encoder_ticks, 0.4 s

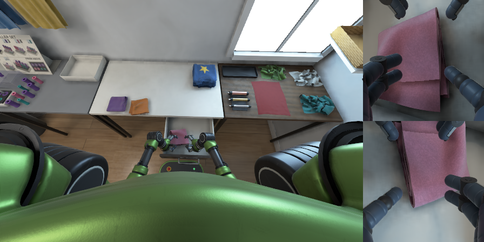R joints -15 -20 94 28 -85 -7, 328 -43 703, 40 52 -76, 89 -2 46, 55, tips 0 -37 145, 12 36 147, -12 35 147. L joints -13 -19 93 27 -87 -11, 329 49 702, 37 -54 -76, -89 3 -45, 55, tips 0 37 145, 12 -36 147, -12 -36 147. Torso joints 657. Base. Head 0 66. Camera 91 0 1640, 41 0 -91, 0 -100 0
1874,1825,3116,2366,1085,1973,55,0,-37,145,12,36,147,-12,35,147,1901,1836,3105,2354,1055,1918,55,0,37,145,12,-36,147,-12,-36,147,657,0,0,2048,2047,2797

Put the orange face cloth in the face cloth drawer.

1907,1812,3185,2356,1028,1967,55,0,-37,146,12,35,147,-12,36,147,1892,1832,3134,2356,1037,1936,55,0,36,145,12,-36,147,-12,-36,146,657,0,0,2048,2047,2797
